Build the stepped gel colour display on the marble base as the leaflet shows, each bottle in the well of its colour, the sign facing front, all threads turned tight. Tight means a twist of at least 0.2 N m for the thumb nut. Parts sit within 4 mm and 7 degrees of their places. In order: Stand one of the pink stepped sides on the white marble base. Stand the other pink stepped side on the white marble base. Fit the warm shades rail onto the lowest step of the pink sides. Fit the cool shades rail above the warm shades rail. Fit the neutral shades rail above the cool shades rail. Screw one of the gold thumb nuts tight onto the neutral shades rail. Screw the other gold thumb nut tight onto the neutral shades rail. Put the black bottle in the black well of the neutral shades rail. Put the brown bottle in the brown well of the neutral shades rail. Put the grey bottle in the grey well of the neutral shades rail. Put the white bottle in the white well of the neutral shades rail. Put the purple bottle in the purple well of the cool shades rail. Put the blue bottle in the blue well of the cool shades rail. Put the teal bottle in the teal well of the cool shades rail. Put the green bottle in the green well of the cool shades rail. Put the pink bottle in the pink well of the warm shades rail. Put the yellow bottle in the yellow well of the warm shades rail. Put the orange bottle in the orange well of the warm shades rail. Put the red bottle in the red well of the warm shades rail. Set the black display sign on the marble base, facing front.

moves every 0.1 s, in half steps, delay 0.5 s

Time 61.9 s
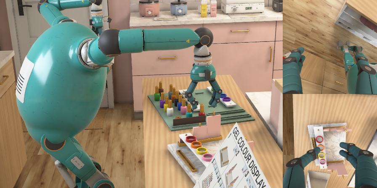C520 R552638604502600500596498527049t500466646i512533646m488533647e475579597 L437632824500600500543500410126t500575645i512426647m488426647e366584844

R536516627
R537516626500504500500
R537516626
R538514628e580518572
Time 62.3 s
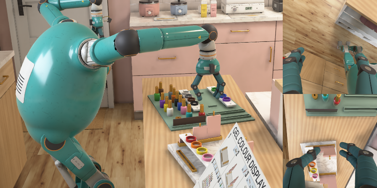C520 R560641632502600500597498526049t500466646i512533646m488533647e488581601 L437632824500600500543500410126t500575645i512426647m488426647e366584844

R540514627501502497500
R538514628
R537518626
R538516628502502499500
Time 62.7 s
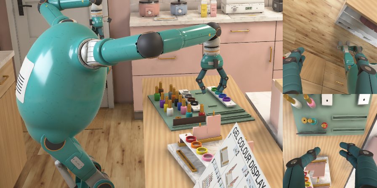C520 R568645659501600500597499524049t500466646i512533646m488533647e507586611 L437632824500600500543500410126t500575645i512426647m488426647e366584844

R538516628
R538516628499502498500e540514622
R539514625e529512628
R534516612501502497500e518514621
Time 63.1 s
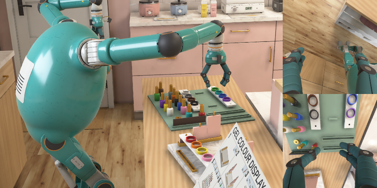C520 R576648687502600500597498523049t500466646i512533646m488533647e524591629 L437632824500600500543500410126t500575645i512426647m488426647e366584844

R527520593
R518522556
R509528525
R505516504
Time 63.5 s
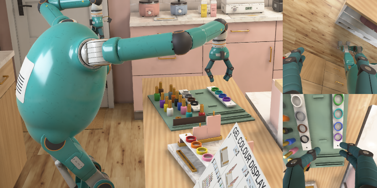C520 R585651715502600499598498521049t500466646i512533646m488533647e535595654 L437632824500600500543500410126t500575645i512426647m488426647e366584844

hold
R500500500
hold
hold
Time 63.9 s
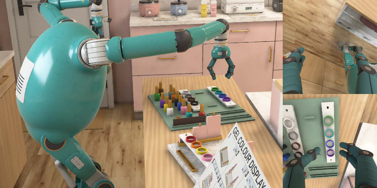C520 R589656731502600499598498520049t500466646i512533646m488533647e537599676 L437632824500600500543500410126t500575645i512426647m488426647e366584844

hold
hold
R500508500
R498518501
R498530501
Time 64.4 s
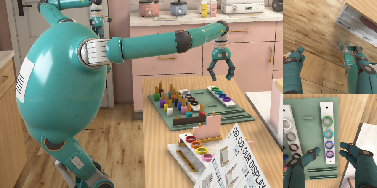C520 R590657732503600500598497520049t500466646i512533646m488533647e537600677 L437632824500600500543500410126t500575645i512426647m488426647e366584844

R497540499499500503500
R497546499
R498546501
R498546501
R500544500
R500534500
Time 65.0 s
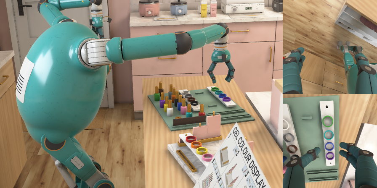C520 R590661732503600500598497520049t500466646i512533646m488533647e537602677 L437632824500600500543500410126t500575645i512426647m488426647e366584844

R500522500
R500510500
hold
R500500500
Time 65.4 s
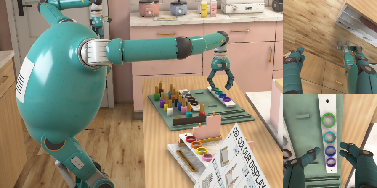C520 R589671732502600499598499520049t500466646i512533646m488533647e537607678 L437632824500600500543500410126t500575645i512426647m488426647e366584844

hold
Rt500504500i500496500m500496500
Rt500505500i500495500m500495500
Rt500505500i500495500m500495500
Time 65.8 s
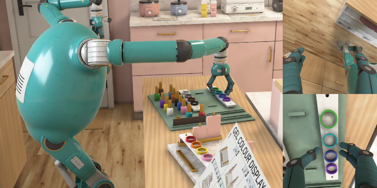C520 R589676732502600499598499520049t500466646i512533646m488533647e537610678 L437632824500600500543500410126t500575645i512426647m488426647e366584844

Rt500505500i500495500m500495500
Rt500505500i500495500m500495500
Rt500505500i500495500m500495500
Rt500505500i500495500m500495500
Rt500505500i500495500m500495500
Rt500505500i500495500m500501500
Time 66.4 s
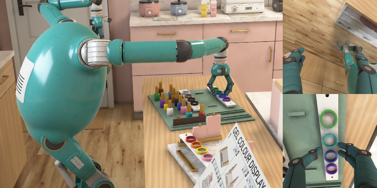C520 R589676732502600499598498520040t500471646i512528647m488528647e537610678 L437632824500600500543500410126t500575645i512426647m488426647e366584844

Rt500505500i500501500
Rt500501500i500499500m500499500
Rt500509497i500493498m500491498
Rt500516493i500485496m500485496
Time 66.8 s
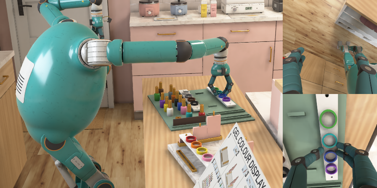C520 R589676732502600499598498520029t500477646i512523647m488523647e537610678 L437632824500600500543500410126t500575645i512426647m488426647e366584844

Rt500522489i500481493m500481493
hold
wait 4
R500490500
R500476496e501480493
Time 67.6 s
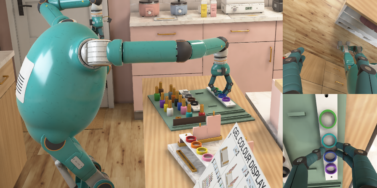C520 R589676732502600499598498520025t500480645i512522647m488522647e537610678 L437632824500600500543500410126t500575645i512426647m488426647e366584844

R501464474
R499462445t500520492i500483494m500486495
R499462413500498500500t500521491i500482494m500485495
R500462387t500522490i500481493m500484494
R498462375
R495462374501498502500e472470394
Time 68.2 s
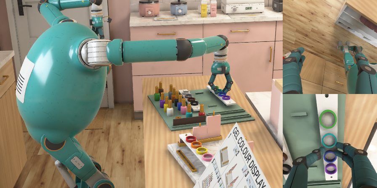C520 R589673731502600499598498520024t500480645i512522647m488520646e537608677 L437632824500600500543500410126t500575645i512426647m488426647e366584844

R492462376e468468403
R487460376500498500500e460472405
R481462377e453472409
R477460375500498500500e447470415
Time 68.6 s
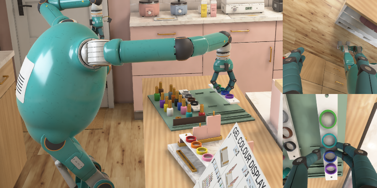C520 R589665711502600499598498521024t500480645i512522647m488520646e537603660 L437632824500600500543500410126t500575645i512426647m488426647e366584844

R469464377e444474422
R466462379498498501500e437474425
R464464380e432470433
R464462380501498502500
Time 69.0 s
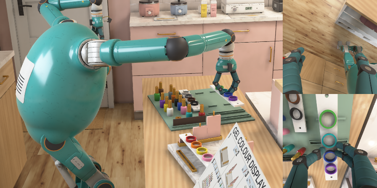C520 R587656684503600500597498523024t500480645i512522647m488520646e530597638 L437632824500600500543500410126t500575645i512426647m488426647e366584844

R462460381501498502500
R461462379498498501500
R462462381498498501500
R464462380
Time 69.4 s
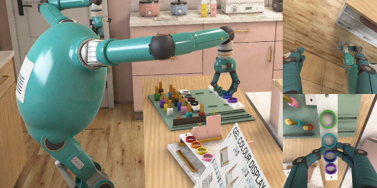C520 R580649657502600500597498524024t500480645i512522647m488520646e517590620 L437632824500600500543500410126t500575645i512426647m488426647e366584844

R464462380500498500500
R461464379
R460470378
R463484378498498501500
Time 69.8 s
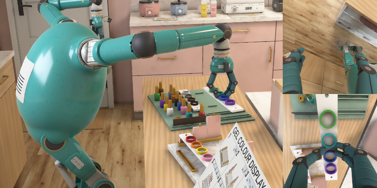C520 R572640631502600500597498526024t500480645i512522647m488520646e502585608 L437632824500600500543500410126t500575645i512426647m488426647e366584844

R467522390
R471560408
R480582440
R491584473e500512496
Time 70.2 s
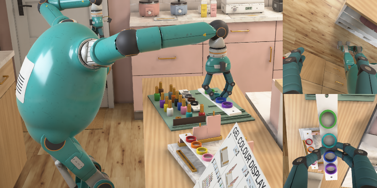C520 R564632605502600501596498527024t500480645i512522647m488520646e489581602 L437632824500600500543500410126t500575645i512426647m488426647e366584844

R496566493
R500540500500500500500
R497518499
hold
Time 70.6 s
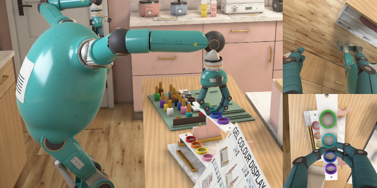C520 R557640583502600501596498528024t500480645i512522647m488520646e483580600 L437632824500600500543500410126t500575645i512426647m488426647e366584844

R500498500
hold
hold
hold
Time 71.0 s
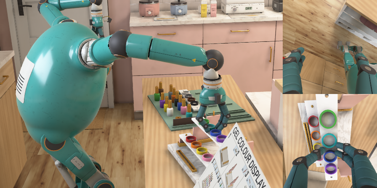C520 R556652581502600501596498528024t500480645i512522647m488520646e483582599 L437632824500600500543500410126t500575645i512426647m488426647e366584844

hold
R499500503
R501504506
R504506507
R505506504
R503506501
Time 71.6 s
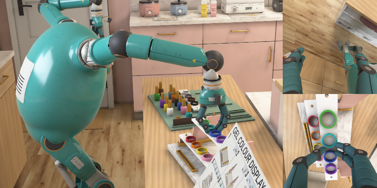C520 R556652581502600501596498528024t500480645i512522647m488520646e484582599 L437632824500600500543500410126t500575645i512426647m488426647e366584844

R500508500
R500508500
R501508502
R500512500
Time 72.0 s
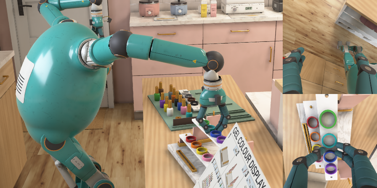C520 R557653582502600501596498528024t500480645i512522647m488520646e484582599 L437632824500600500543500410126t500575645i512426647m488426647e366584844

R500500500
hold
hold
hold
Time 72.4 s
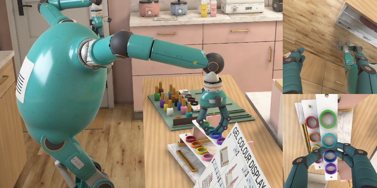C520 R557654582502600501596498528024t500480645i512522647m488519646e484582599 L437632824500600500543500410126t500575645i512426647m488426647e366584844

hold
hold
R500494500500498500500
R497488499
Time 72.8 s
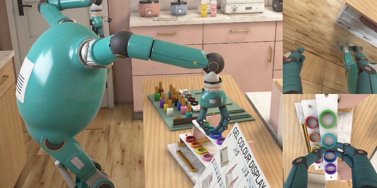C520 R557655582502600501596498528024t500480645i512522647m488519645e484582599 L437632824500600500543500410126t500575645i512426647m488426647e366584844

R495486499
R492490498
R495494499
hold
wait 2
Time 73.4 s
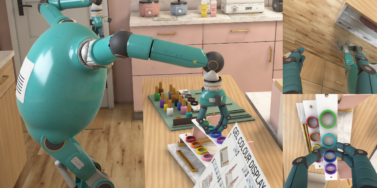C520 R556653582502600501596498529024t500480645i512522647m488519645e484582599 L437632824500600500543500410126t500575645i512426647m488426647e366584844

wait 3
R503500501
R507502501498500501500
R509504500
R508506498499500503500
R504506500
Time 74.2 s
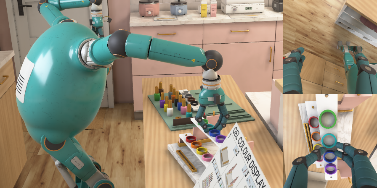C520 R556652582502600501596498529024t500480645i512522647m488519645e483581599 L437632824500600500543500410126t500575645i512426647m488426647e366584844

R501508502500500500500
R500510500
R500510500
R500508500
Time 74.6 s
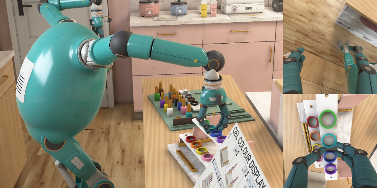C520 R557653582501600500596499529024t500480645i512522647m488519645e484582600 L437632824500600500543500410126t500575645i512426647m488426647e366584844

R500508500
R500510500
R500510500
R499508498
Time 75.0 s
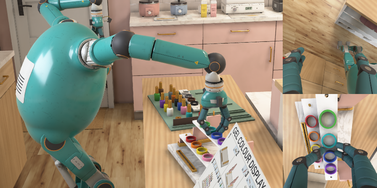C520 R557655582501600500596499528024t500480645i512522647m488519645e486582600 L437632824500600500543500410126t500575645i512426647m488426647e366584844

R497506499
R498502501
hold
hold
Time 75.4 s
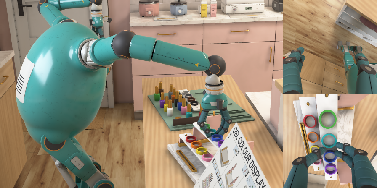C520 R558657582501600500596499528024t500480645i512522647m488519645e486582600 L437632824500600500543500410126t500575645i512426647m488426647e366584844

R500502500t500521491i500483494m500486496
Rt500510496i500492497m500495499
Rt500495499i500504499m500507500
R500498500t500487500i500510500m500513501
R500486500t500485501i500511500m500514501
R500472500t500490501m500510501
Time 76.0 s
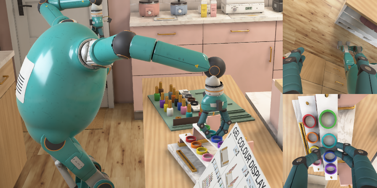C520 R557658582501600500596499528024t500480645i512522647m488519645e486582600 L437632824500600500543500410126t500575645i512426647m488426647e366584844

R501446506i500503500m500504500
R500426521
R498422557
R496434594m500499500
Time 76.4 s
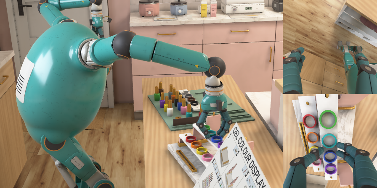C520 R557658582501600500596500529037t500473645i512527646m488527646e486582600 L437632824500600500543500410126t500575645i512426647m488426647e366584844

R495462620500502500500
R495490632
R492506636501502502500e513506502
R493514637503504501500e525512504
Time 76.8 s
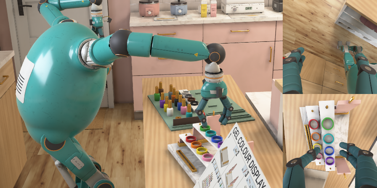C520 R557645585501600500596499528049t500466646i512532646m488533646e484581600 L437632824500600500543500410126t500575645i512426647m488426647e366584844

R492516636
R492514636502504499500
R492514636500504500500
R493514637501504502500
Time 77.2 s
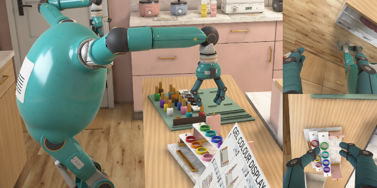C520 R556639611501600499596499527049t500466646i512532646m488532646e481579600 L437632824500600500543500410126t500575645i512426647m488426647e366584844

R492514636501504502500
R494514635503504501500
R494514635502504499500
R494514635502504499500e583522570
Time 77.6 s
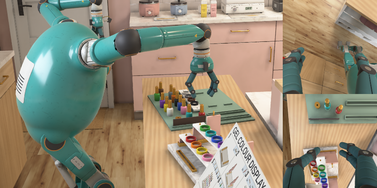C520 R555641641502600499597499525049t500466646i512532646m488532646e488581602 L437632824500600500543500410126t500575645i512426647m488426647e366584844

R492514636502504499500
R494514635500504500500
R494516635501504502500
R495518632
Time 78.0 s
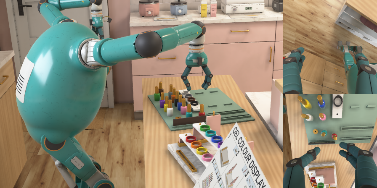C520 R553645670501600499598499522049t500466646i512532646m488532646e505585610 L437632824500600500543500410126t500575645i512426647m488426647e366584844

R495528616502502499500e546518598
R494538591
R496538553502502499500
R498534522
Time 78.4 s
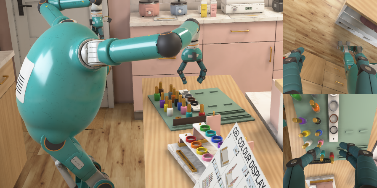C520 R552648699501600498598499519049t500466646i512532646m488532646e523590628 L437632824500600500543500410126t500575645i512426647m488426647e367584844

R502518503
R500506500
hold
hold
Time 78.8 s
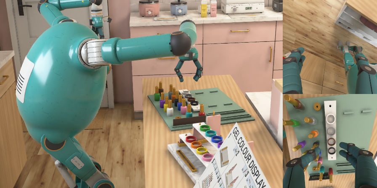C520 R551654722501600499598499518049t500466646i512532646m488532646e534595649 L437632824500600500543500410126t500575645i512426647m488426647e366584844

hold
hold
hold
R502508499
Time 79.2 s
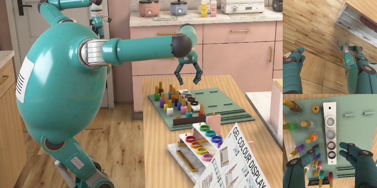C520 R551658724501600499599499517049t500466646i512532646m488532646e535597651 L437632824500600500543500410126t500575645i512426647m488426647e366584844

R502518499
R504530500
R504540500
R504546500
R503546498
R502546499
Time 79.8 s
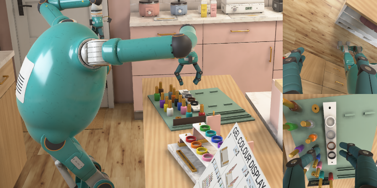C520 R551659724501600499599499517049t500466646i512532646m488532646e535598651 L437632824500600500543500410126t500575645i512426647m488426647e366584844

R500542500
R500534500
R500524500
hold
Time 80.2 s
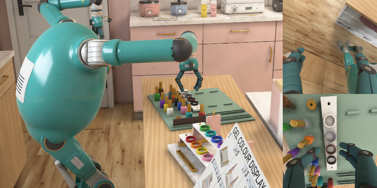C520 R552667723501600499598499517049t500466646i512532646m488532646e535602651 L437632824500600500543500410126t500575645i512426647m488426647e366584844

hold
hold
R500500500
Rt500504500i500496500m500496500
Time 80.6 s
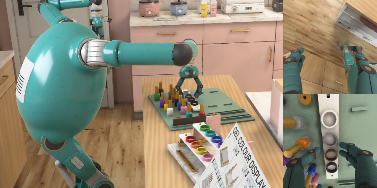C520 R552676723502600499599499517049t500466646i512532646m488532646e535606652 L437632824500600500543500410126t500575645i512426647m488426647e366584844

Rt500505500i500495500m500495500
Rt500505500i500495500m500495500
Rt500505500i500495500m500495500
Rt500505500i500495500m500495500
Rt500505500i500495500m500495500
Rt500505500i500495500m500495500
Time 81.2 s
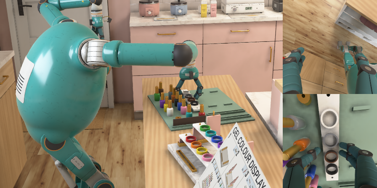C520 R552677723502600499599499517046t500468646i512531647m488531646e535607652 L437632824500600500543500410126t500575645i512426647m488426647e366584844

Rt500501500i500495500m500495500
Rt500499500i500495500m500495500
Rt500504498i500497499m500497499
Rt500514495i500492497m500492497
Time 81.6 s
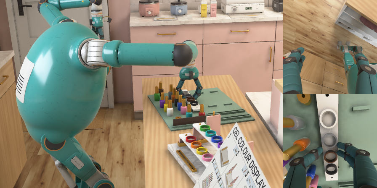C520 R552677723502600499599498517034t500474646i512525647m488525647e535607652 L437632824500600500543500410126t500575645i512426647m488426647e366584844

Rt500522492i500486495m500486495
Rt500522491i500484494m500484494
hold
hold
